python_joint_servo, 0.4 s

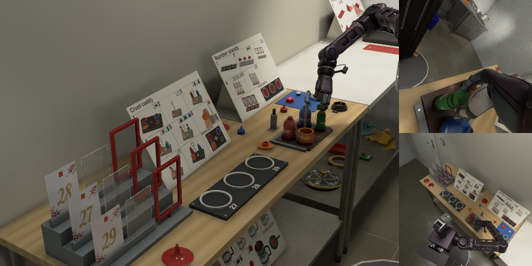R joints 87 73 -117 118 111 -39 -78, 360 -198 115, 17 3 -98, -16 99 0, 30, tips 12 16 104, 20 58 105, 6 60 106, -8 36 47, -18 35 43. Torso joints 771. Base. Camera 296 1788 926, 25 -87 -43, -96 -26 -2
arm.servo_j([1.512, 1.279, -2.035, 2.060, 1.935, -0.675, -1.362])
arm.gripper.move(0.030)
arm.move_thumb(0.012, 0.016, 0.104)
arm.move_index(0.020, 0.058, 0.105)
arm.move_middle(0.006, 0.060, 0.106)
arm.move_ring(-0.008, 0.036, 0.047)
arm.move_little(-0.018, 0.035, 0.043)
torso.move(0.771)
base.move(0.000, 0.000, 0.000)

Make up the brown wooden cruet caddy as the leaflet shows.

arm.servo_j([1.465, 1.263, -2.040, 2.033, 1.934, -0.638, -1.396])
arm.gripper.move(0.015)
arm.move_thumb(0.014, 0.032, 0.101)
arm.move_index(0.019, 0.051, 0.104)
arm.move_middle(0.005, 0.051, 0.103)
arm.move_ring(-0.009, 0.036, 0.047)
arm.move_little(-0.018, 0.036, 0.043)
